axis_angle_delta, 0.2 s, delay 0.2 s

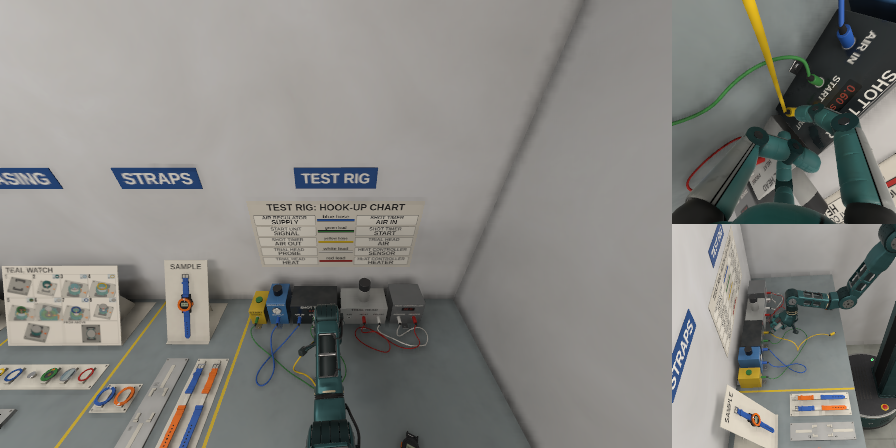R 600 27 869, 67 1 -74, 74 1 68, 35, tips 0 30 107, 21 12 152, -21 12 153. Base. Head 0 33. Camera 118 0 1640, 84 0 -55, 0 -100 0

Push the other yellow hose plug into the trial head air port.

position: -1.3 0.1 0.8; rotation: 0.00 -0.97 -0.22 3.8; gripper: 3.5; thumb: 0.0 0.0 0.0; index: 0.1 0.0 -0.1; middle: 0.0 0.0 -0.1
base: 0.0 0.0 0.0
